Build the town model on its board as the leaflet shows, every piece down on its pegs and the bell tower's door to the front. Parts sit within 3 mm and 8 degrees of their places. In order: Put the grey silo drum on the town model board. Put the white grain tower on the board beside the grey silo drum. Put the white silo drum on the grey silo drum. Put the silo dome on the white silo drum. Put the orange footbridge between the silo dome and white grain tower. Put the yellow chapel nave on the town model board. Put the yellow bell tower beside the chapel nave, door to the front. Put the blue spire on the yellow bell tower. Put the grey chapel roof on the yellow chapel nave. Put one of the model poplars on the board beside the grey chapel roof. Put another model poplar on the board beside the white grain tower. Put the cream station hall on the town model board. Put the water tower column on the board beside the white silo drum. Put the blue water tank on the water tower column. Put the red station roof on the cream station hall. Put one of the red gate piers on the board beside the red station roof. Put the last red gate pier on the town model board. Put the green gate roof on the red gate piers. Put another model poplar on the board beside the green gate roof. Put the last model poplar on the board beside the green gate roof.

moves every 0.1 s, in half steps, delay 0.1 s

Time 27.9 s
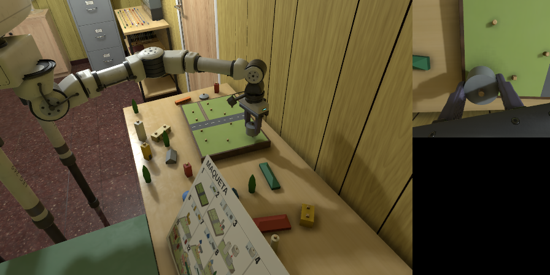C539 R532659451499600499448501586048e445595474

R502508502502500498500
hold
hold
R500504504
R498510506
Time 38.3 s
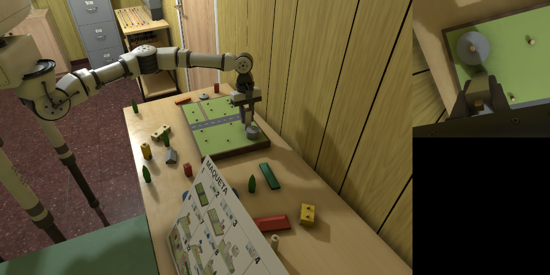C539 R529660466506598482404501472025e436597486

hold
R500506500500500500515
hold
hold
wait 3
R500486500
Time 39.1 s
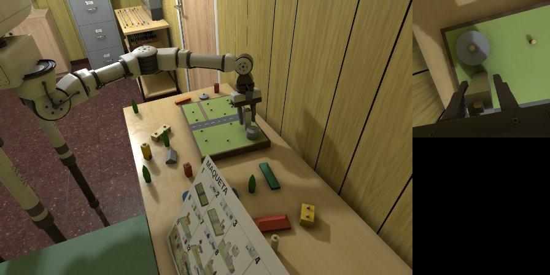C539 R529661466506598482404501472040e436597486

R500464500
R500436500
R500414500
R499418486
R496444460502500502500
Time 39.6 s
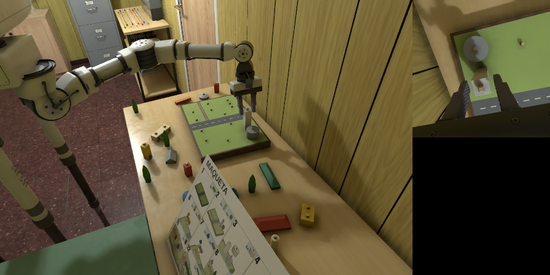C539 R529645465507598482404501472040e436589485

R490480426504500502530
R484508395506500502500
R473524375508500504500
R461532370508500504500
R449534375510500503500
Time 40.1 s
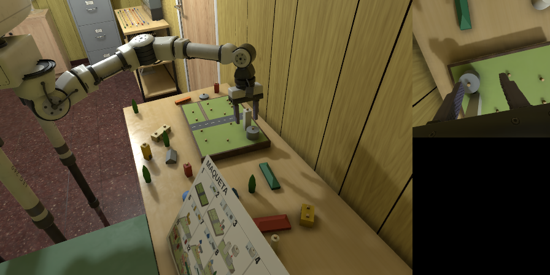C539 R523646439504599488404501472070e438586481

R437534379510502503500
R427532386510502503500
R416532395508500504500
R408534403508500504500
R405536413508500502500
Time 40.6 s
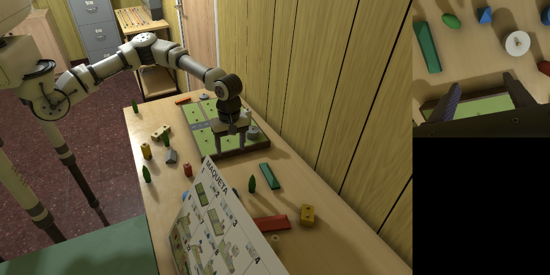C539 R506654413502600496404501472070e441584477

R418536433
R442536459502500502500
R469526480
R489514491
hold
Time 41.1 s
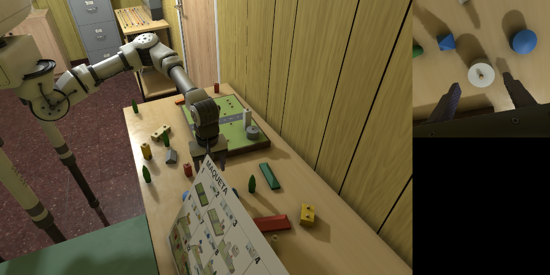C539 R491662400501600500404501473070e443584474

hold
hold
R500520502
R500542502
R500554500
R502550500500500500460
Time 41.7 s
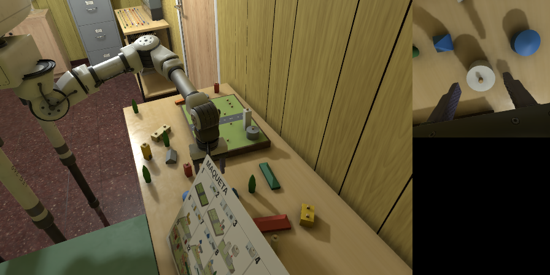C539 R491668400501600499404500473070e444588474

R500532500500500500460
R500512500500502500460
R500500500
hold
R500500500500500500460
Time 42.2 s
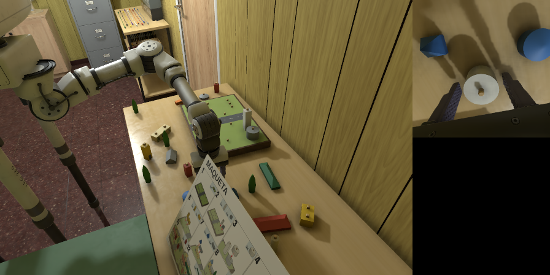C539 R491673400500600500404500473053e444590473

R500500500500498500460
R500500500500498500490
R500496500500500500490
R502478502500500500490
R507456510
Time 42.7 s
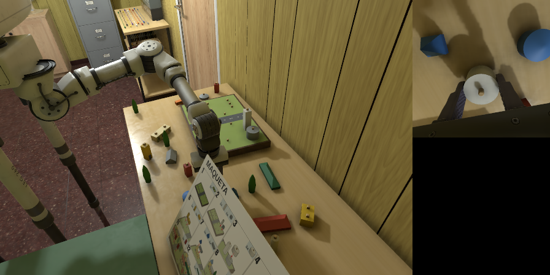C539 R491673400500600500404500473048e444590473

R526442535
R550440563
R571448588
R582458602
R586466607
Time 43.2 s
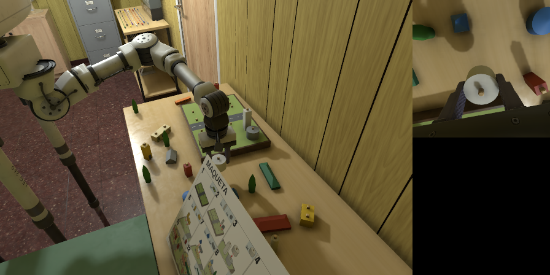C539 R502659414500600499404500473048e440584478

R586468609
R586468607
R586470605
R580474598
R567480584
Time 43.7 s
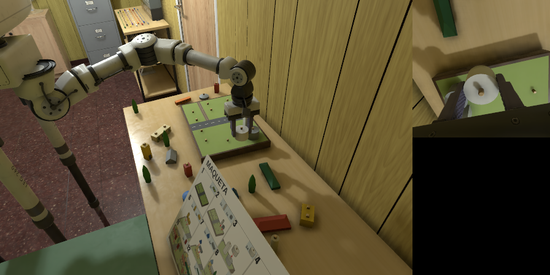C539 R524651442500600499404500473048e442586476

R545498558
R526514531
R511516511
R504506502
hold
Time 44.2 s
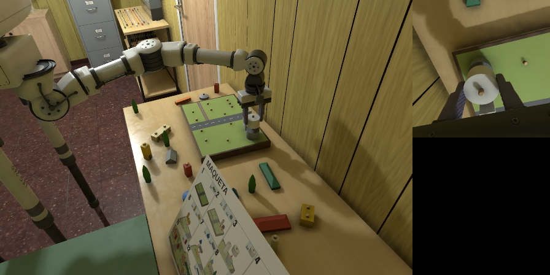C539 R533651453501600500404501473048e444589473

R500500498
hold
hold
hold
R500500498
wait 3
R500506502
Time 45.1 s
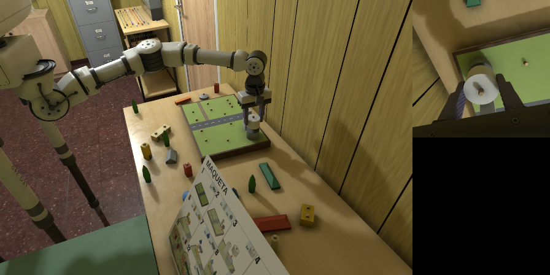C539 R533651453501600500404501473048e445589473

R500512502
R500514502
R502512500
R502512500
R500512500
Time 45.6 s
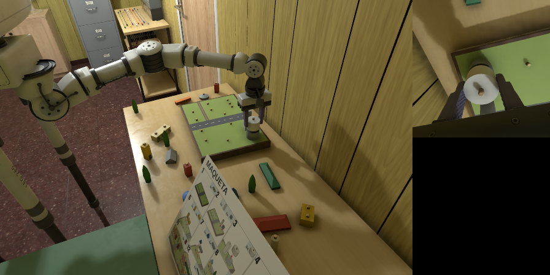C539 R533654453501600500404501473048e445590473

R500514500
R500512500
hold
R500504500
hold
hold
R500504500500500500515
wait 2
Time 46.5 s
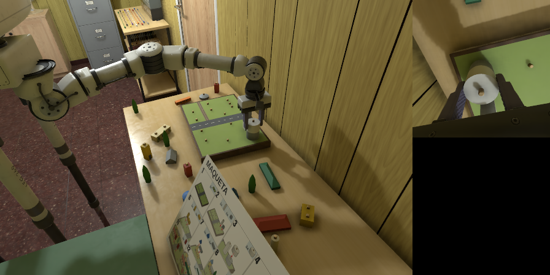C539 R533656453501600500404501473048e445591473

hold
hold
hold
R500488500
R500470500
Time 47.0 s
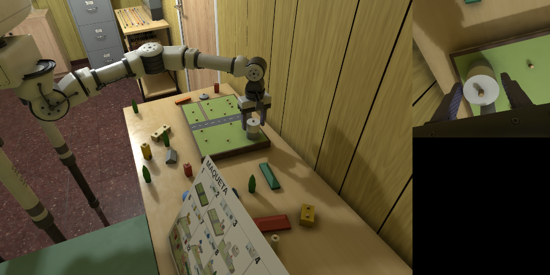C539 R533657453501600500404501473063e445591473

R496448506500498500500
R491430517
R480432539500496500506
R464452570500496500500
R449482595500494500500
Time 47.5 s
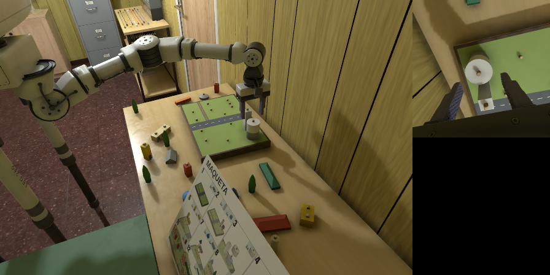C539 R531644456501600500404501471063e442585475

R444504609500492500500
R442518613498492500500
R442528615498492500500
R442532615500490500500
R442534613500490502500
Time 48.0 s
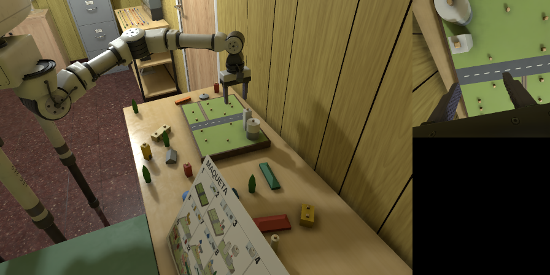C539 R515645487502600499407501464069e423584496

R442532613500490502500
R442534613500490500500
R442534613500490500500
R442532613500490500500
R444532613500490500500
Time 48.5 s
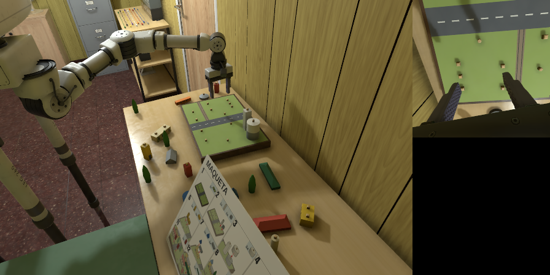C539 R501654516501600499410501456069e410589506

R442532613500492500500
R444534609500492500500
R446536605502494500500
R457536585502496500500
R473536556
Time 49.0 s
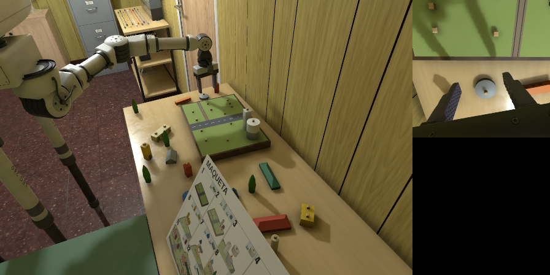C539 R487661542501600500413501450069e403594509

R487526527500498500500
R496514508
hold
R500500500
hold
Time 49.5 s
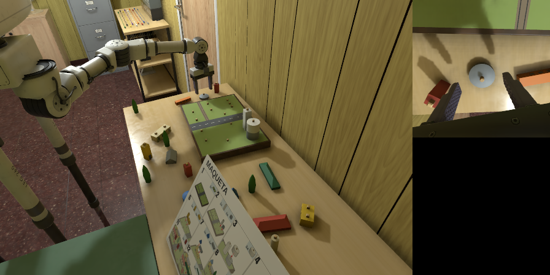C539 R483667549501600500414501449069e402597510

hold
R500516500
R498534500502500502500
R498546500
R500542500500500500460
R500526500500500500460
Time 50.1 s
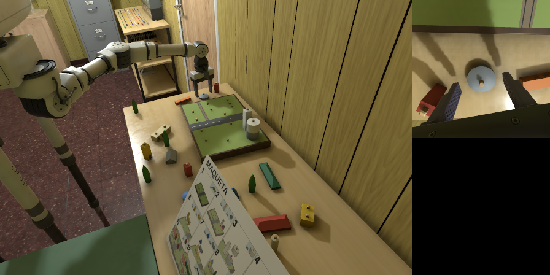C539 R483674549500600501414501449069e403601510

R500510500500500500460
hold
R500500500500500500460
R500498500500500500460
R500496500500500500490
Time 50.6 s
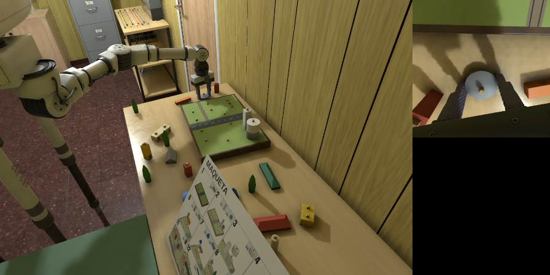C539 R483676549501600500414501449049e403602510

R500480498500500500490
R504460494500500500490
R516442469
R531436438
R543440411500500500500
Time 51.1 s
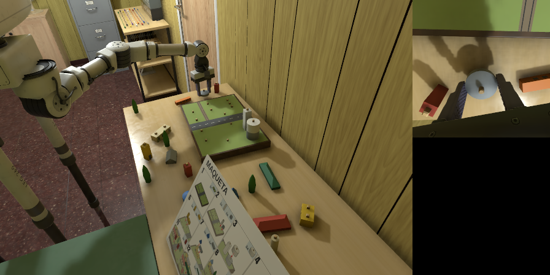C539 R485667545501600501414501449049e403596510

R552446397
R558454389
R558458389
R558460387
R558458387
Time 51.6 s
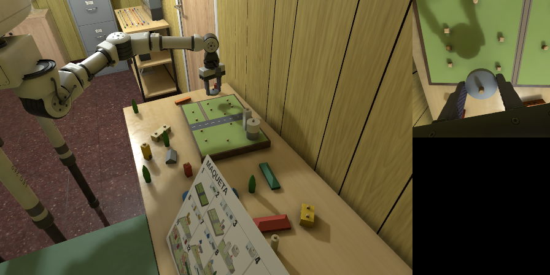C539 R498656521501600501414501449049e409589506

R558458387
R558458389
R558458389
R556460387
R558460387500498500500
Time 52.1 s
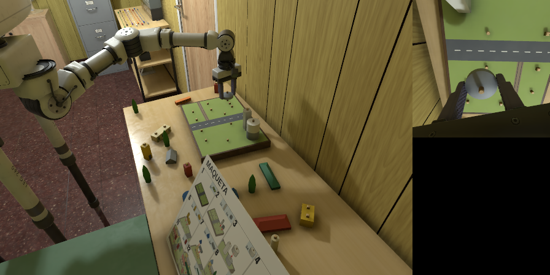C539 R514644489501600500414501449049e425582494

R558460389
R560468386
R558480389
R549506405
R536530428
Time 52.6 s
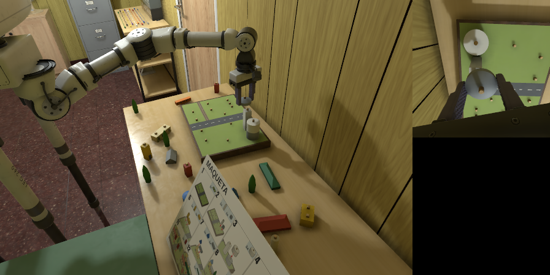C539 R529636460500600500414500448049e441581476

R522546459
R509546483
R502530498
hold
hold
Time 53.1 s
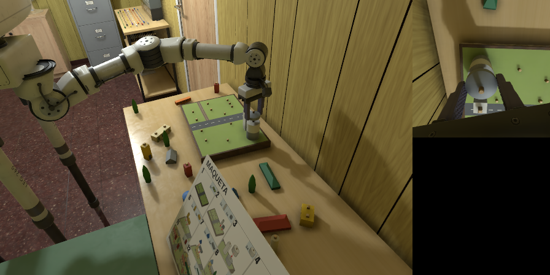C539 R533645453501600500414501448049e444586472

hold
hold
R502506500
R502512498
R502516498
R500514500
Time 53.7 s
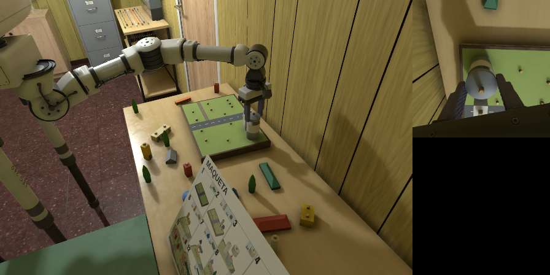C539 R533647452501600500414501448049e445586472

R500512502498500498500
R500512500
R500512500
R500512500
R500508500
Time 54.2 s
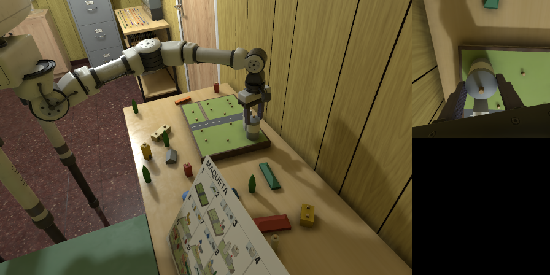C539 R533650453501600499414501448049e444588473

hold
R500504500
hold
R500504500500500500515
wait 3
R500496502
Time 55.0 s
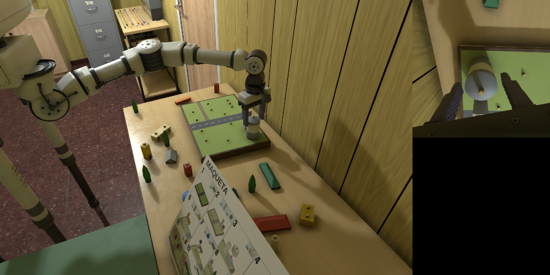C539 R533651452501600499414501448064e444589473

R500478500
R496458504500498500500
R483446519500492500500
R466448540500482500476
R442468567500472500500e442464567
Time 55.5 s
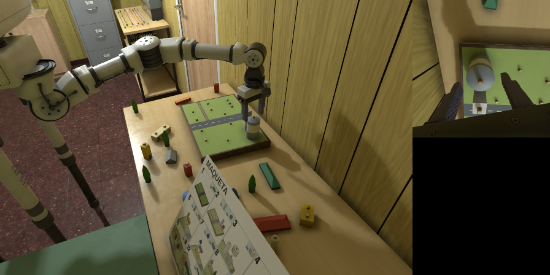C539 R532644454501600499416501446064e443585474

R423494589500464500500e427468582
R412514603500456502500e413482587
R412524605500452502500e410492579
R412530603500448502500
R412530601500444502500
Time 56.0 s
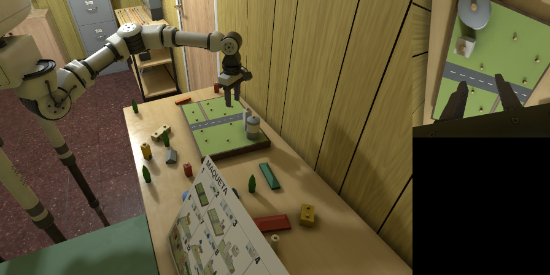C539 R513642476502600500438501422040e424579494

R412528603500442500500
R412528603500442500500
R412528603498442502500
R412528601498442502500
R412528603500444500500
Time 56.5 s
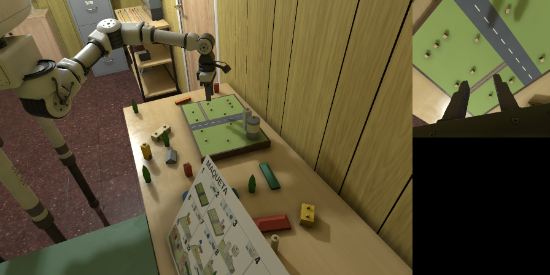C539 R488650505501600500489500401040e396578509

R412528603500446500500
R412530603500448502500
R413534599500452502500
R417542595500458500500
R427550584500464500500
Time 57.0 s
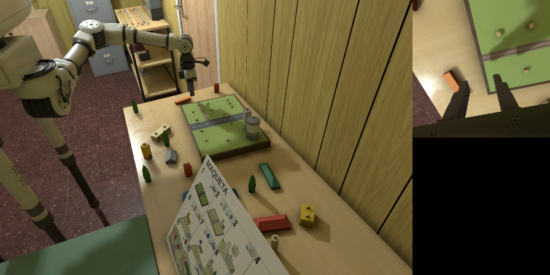C539 R467658529501600500531500405040e381579513

R451554557502476500500
R478550527502486500500
R492530508
R498510502
hold
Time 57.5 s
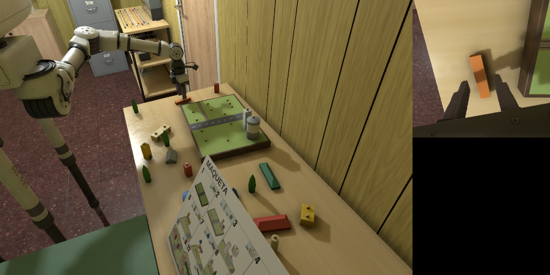C539 R456669541501600501550500413040e373584515

R500500500
R500502500
R500514500
R502526500
R502532500
R500530500500500500460
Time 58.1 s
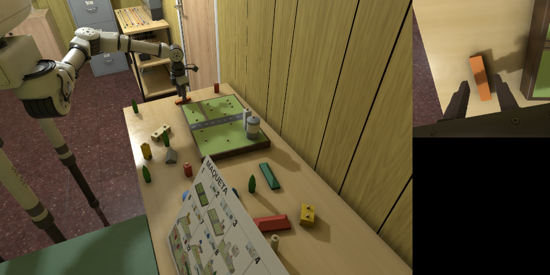C539 R456673542501600501549500413040e374587516

R500520500
hold
hold
hold
hold
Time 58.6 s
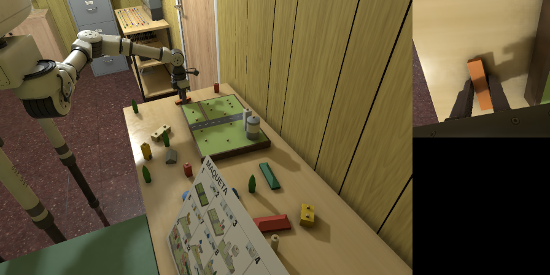C539 R456676542501600501549500413019e375588516

R500496500
R500480498
R502460492500504500500
R514446467500516500500
R529442438498528500500
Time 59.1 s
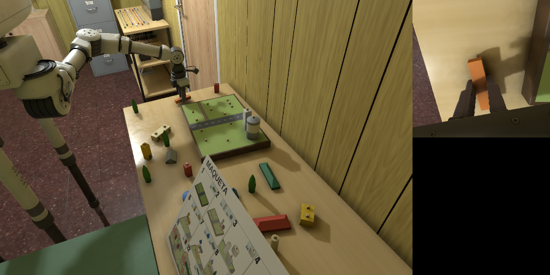C539 R456672541501600501548501413019e374586515

R543448411500540500500
R554456395500548502500
R562464388500556502500
R568466390498560500500
R572468394498564500500
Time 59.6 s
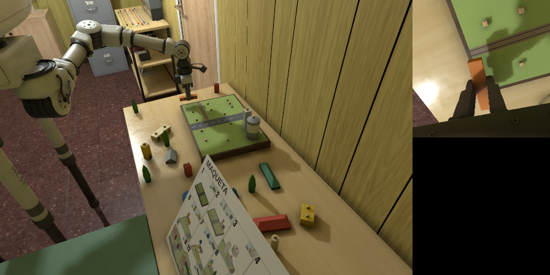C539 R468660519500600501514501401019e381578513

R576468396498568500500
R580466399500570500500
R583466403500568500500
R589466407500568498500
R591468411498568498500
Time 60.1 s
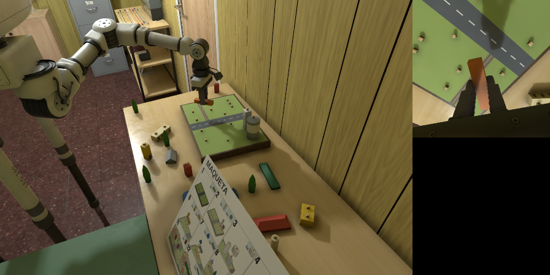C539 R490650490500600500450501413019e405578506

R597468416500566500500
R600466420500562500500
R604466422500558498500
R602468428500552498500
R595474441502542498500
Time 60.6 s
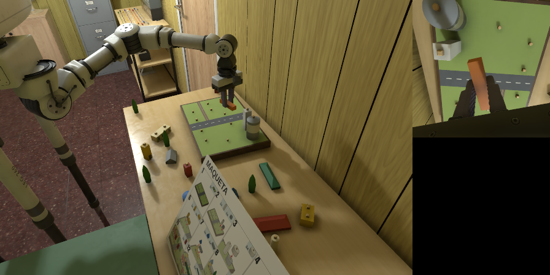C539 R513642471501600499414500449019e425580493

R581480453502532498500
R556498471502520500500
R531514484
R512516495500502498500
R502506500500500498500
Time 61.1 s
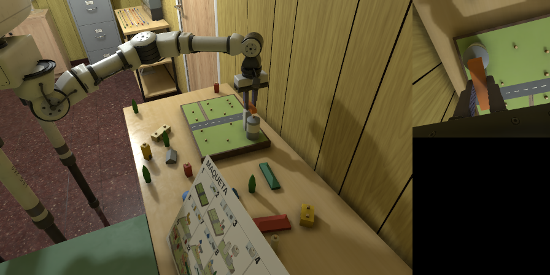C539 R531640460500600500404500472019e442583476

hold
hold
R500506502
R500512502
R500514502
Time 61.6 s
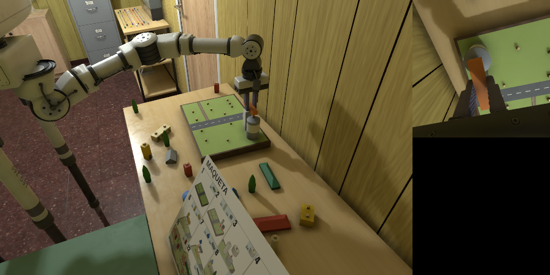C539 R531641460501600500404501472019e442584476

R500512500502500500500
R500512500
R500512498
R500516500
R500520500500500502500
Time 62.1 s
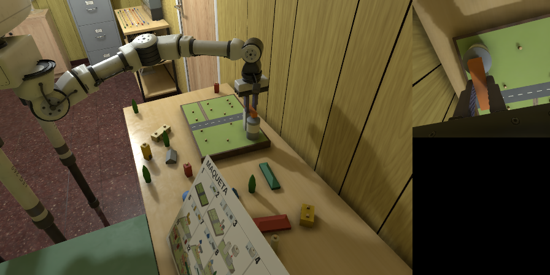C539 R531643460502600501404502472019e442585476

hold
R500502500
hold
hold
R500502500500500500515
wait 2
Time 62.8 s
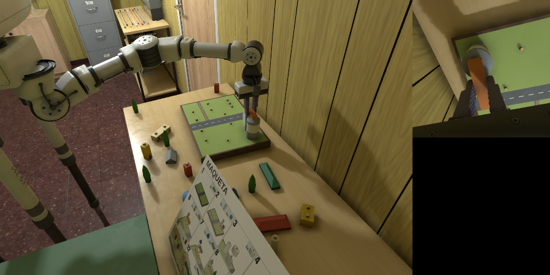C539 R531646460501600500404501472019e442586476

hold
hold
hold
R500488500
R500470500
R503454488498496500500
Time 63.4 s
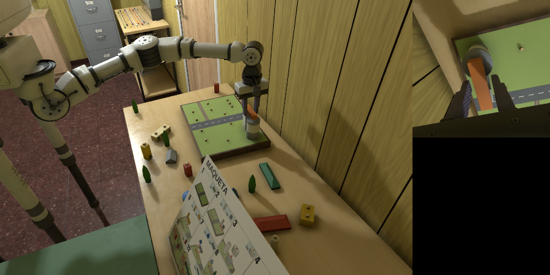C539 R531645460501600501404501472034e442586476

R508448469496492498500
R517460439492486496540
R527484404490478497540
R535510380486472495540
R537528370484468493540
